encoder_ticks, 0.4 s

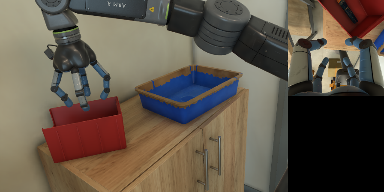R joints -6 62 79 41 114 -107 -6, 566 282 218, 0 -7 -100, -61 -79 5, 70, tips 0 -43 146, 43 0 146, 0 43 146, -43 0 146. Camera 37 594 453, 66 -65 -39, -73 -67 -12
1980,2749,2942,2510,3347,828,1983,70,0,-43,146,43,0,146,0,43,146,-43,0,146

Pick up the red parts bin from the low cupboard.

1954,2804,2924,2417,3278,878,1521,70,0,-43,146,43,0,147,0,43,147,-44,0,147
